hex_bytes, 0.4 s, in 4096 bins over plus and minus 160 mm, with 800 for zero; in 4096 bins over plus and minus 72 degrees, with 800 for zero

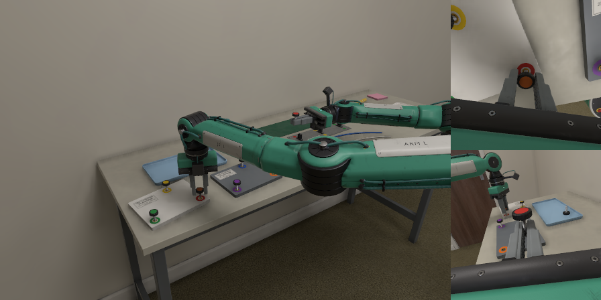R 237 443 1069, -93 1 -37, -37 0 93, 5. L -92 549 804, 0 100 0, 99 0 12, 24. Camera 590, -1 46 89, 100 3 0

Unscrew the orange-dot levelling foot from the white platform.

800800800800800800F5D8007F87FF80B802547D6E
